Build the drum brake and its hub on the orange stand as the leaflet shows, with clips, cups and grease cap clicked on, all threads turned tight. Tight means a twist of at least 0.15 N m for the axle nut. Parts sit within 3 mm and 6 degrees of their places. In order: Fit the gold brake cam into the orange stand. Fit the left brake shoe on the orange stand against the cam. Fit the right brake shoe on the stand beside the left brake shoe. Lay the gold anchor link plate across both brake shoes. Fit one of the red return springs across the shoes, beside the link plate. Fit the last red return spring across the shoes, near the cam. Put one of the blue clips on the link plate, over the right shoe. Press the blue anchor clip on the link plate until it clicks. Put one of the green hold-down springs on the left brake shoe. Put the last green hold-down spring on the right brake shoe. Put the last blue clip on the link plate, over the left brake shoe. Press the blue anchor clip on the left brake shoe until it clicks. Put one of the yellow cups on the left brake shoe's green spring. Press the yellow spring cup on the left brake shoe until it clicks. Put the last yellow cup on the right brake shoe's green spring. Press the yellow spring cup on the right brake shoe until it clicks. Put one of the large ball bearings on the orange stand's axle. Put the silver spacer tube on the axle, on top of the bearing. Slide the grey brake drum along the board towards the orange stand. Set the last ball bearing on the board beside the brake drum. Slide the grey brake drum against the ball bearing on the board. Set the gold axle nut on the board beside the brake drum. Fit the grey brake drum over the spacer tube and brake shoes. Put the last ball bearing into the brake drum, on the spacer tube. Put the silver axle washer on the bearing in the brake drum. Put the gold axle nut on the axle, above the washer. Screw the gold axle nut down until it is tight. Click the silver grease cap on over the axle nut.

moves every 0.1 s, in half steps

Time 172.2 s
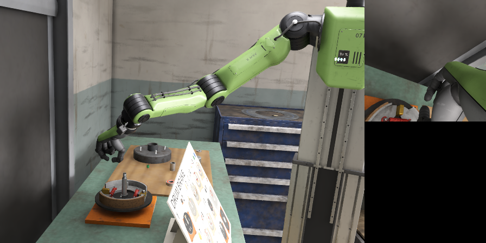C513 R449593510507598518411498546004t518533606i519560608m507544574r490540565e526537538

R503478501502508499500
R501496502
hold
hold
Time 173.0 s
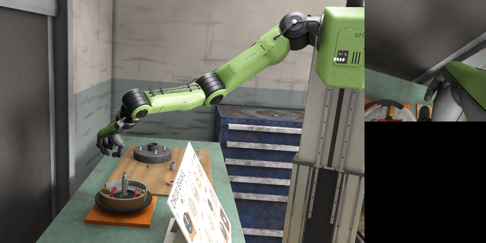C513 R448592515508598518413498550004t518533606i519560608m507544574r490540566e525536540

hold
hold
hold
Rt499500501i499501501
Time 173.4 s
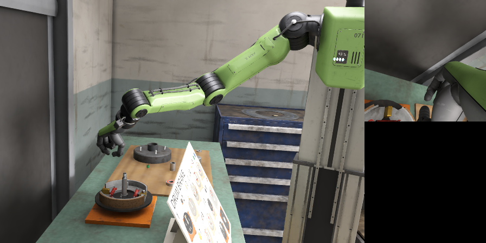C513 R448592516508598518413498550004t518533606i519560608m507544574r490541566e525536541

Rt500495507i498508509
Rt500480516i497524516
Rt501464516i497537513
Rt500464509i499533505
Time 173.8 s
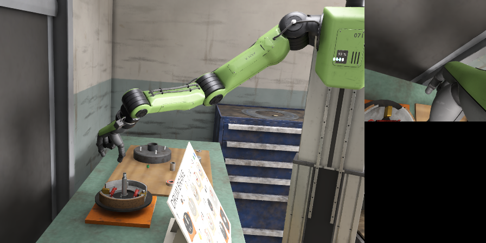C513 R448592516508598518413498550048t518505624i515593625m507544574r490541566e525536541

Rt498477501i500517500
Rt497489498i501507499
hold
R499500503
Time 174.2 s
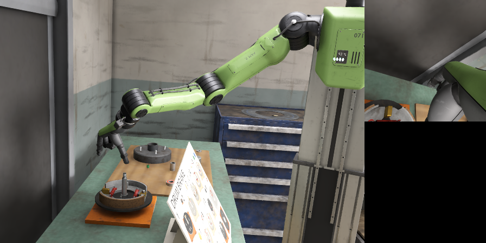C513 R448592516508598518413498550070t515489623i515604624m507544574r490541566e525536541

hold
hold
hold
R517514532505506507500t500504501i500498500
R535528566511510513500t500515501i500490501
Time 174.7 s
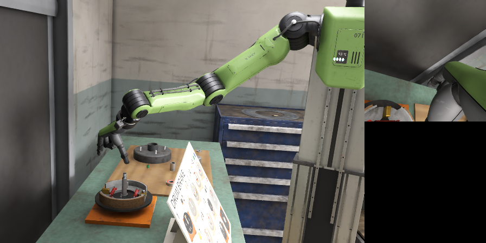C513 R449593519506598519414495552070t515489623i516603625m507544574r490541566e525537543

R550536588514510518500t500516501i500488501
R559534595512508519500t500513500i500490500
R569532593512506519500t500512500i500490499
R574530589510504515500t500514500i500490500
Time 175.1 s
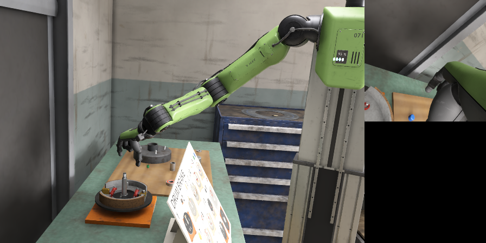C513 R461601539494596528420478555044t515508624i516588626m507544574r490541566e532541566

R579528587509500512500t500513500i500489500
R585524585506498510500t500510500i500488500
R588522581505496507500t500508500i500488500
R591522578503494501500t500498500i500498500
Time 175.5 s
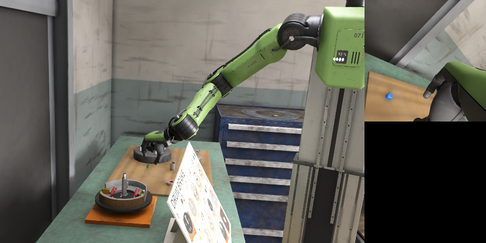C513 R479606558485593533421469553022t515522624i516573626m507544574r490541566e538535587

R594520575499494498500t500505499i500494499m500500499r500500499
R595520572496494495500t500503500i500496500m500500501r500499500
R596522570494494490500m500500501
R595526568492494484500t500501500i500499500r500500501
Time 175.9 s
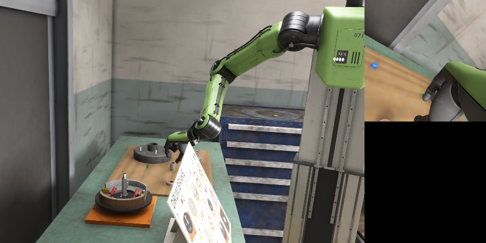C513 R500610574486594530417472549016t515525624i516568626m507544574r490540566e543524602

R595536566487492479500t500508498i500492498m500500498r500501499
R587546558483492474500t500502500i500497500m499500500r500501500
R562552542481490473500t500505499i500494499m500500499r500500499
R536550525481490479500t500497501i500504501m500500501r500500501
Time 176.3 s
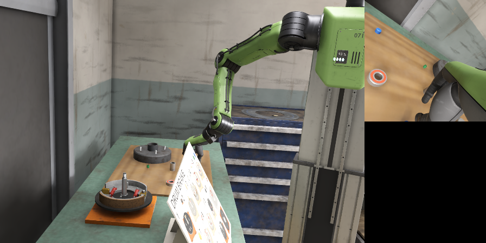C513 R516617585499598520412490546010t515529624i516564625m506544574r490541565e548515611

R517530510489494487500
Ri499504501
R503502501
hold
